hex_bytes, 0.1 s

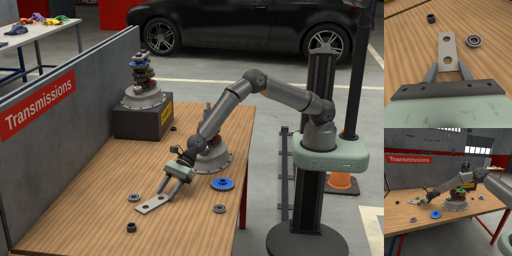R -111 845 1375, -53 62 -58, -74 0 67, 51. Camera 863, -1 39 92, 100 2 0

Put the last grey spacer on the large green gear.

8808098A38208047E8A05
